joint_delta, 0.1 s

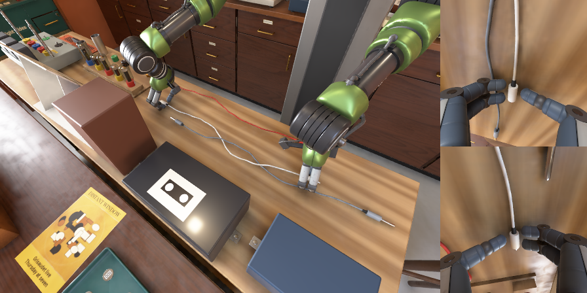R joints 18 15 57 -18 -104 -14, 459 -401 2, 9 -17 -98, 100 0 9, 21, tips 0 -19 129, 12 19 131, -12 19 131. L joints -12 12 63 4 -108 25, 456 160 3, 10 19 -98, -98 -14 -13, 21, tips 0 19 128, 12 -19 131, -12 -19 131. Torso joints 826. Base. Camera 791 149 500, -46 -41 -79, -60 80 -6

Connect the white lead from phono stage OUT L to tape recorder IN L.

R499504497503496505502t500498502i500501500m500501500 L499500496499506501503t500503503i500500500m500500500 B500500500
